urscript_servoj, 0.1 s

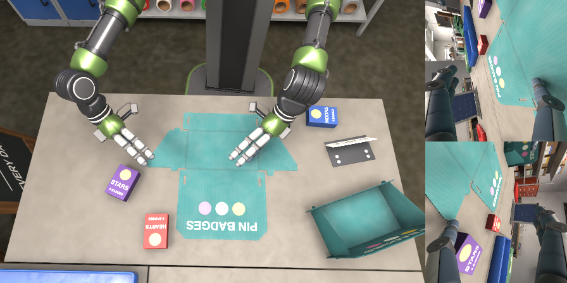R joints 19 5 75 29 -73 -79, 571 -203 888, 56 75 -36, 21 29 93, 126, tips 0 -76 145, 12 74 147, -12 74 147. L joints -10 -6 90 12 -64 -33, 534 54 880, 69 -57 -46, -35 29 -89, 126, tips 0 73 146, 12 -74 147, -12 -74 147. Torso joints 757. Base. Camera 787 -6 1596, -37 -4 -93, -11 99 1
servoj([0.3248, 0.0905, 1.3093, 0.5062, -1.2667, -1.3803]) # right
rq_move(0) # right
set_thumb([0.000, -0.076, 0.145]) # right
set_index([0.012, 0.074, 0.147]) # right
set_middle([-0.012, 0.074, 0.147]) # right
servoj([-0.1811, -0.1128, 1.5667, 0.2144, -1.1107, -0.5717]) # left
rq_move(0) # left
set_thumb([0.000, 0.073, 0.146]) # left
set_index([0.012, -0.074, 0.147]) # left
set_middle([-0.012, -0.074, 0.147]) # left
set_torso([0.757])
set_base([0.000, 0.000, 0.0000])

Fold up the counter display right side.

servoj([0.3288, 0.1021, 1.2713, 0.5147, -1.2481, -1.3957]) # right
set_thumb([0.000, -0.075, 0.146]) # right
servoj([-0.1788, -0.1141, 1.5477, 0.2222, -1.0856, -0.5796]) # left
set_thumb([0.000, 0.088, 0.139]) # left
set_base([0.000, 0.000, -0.0001])
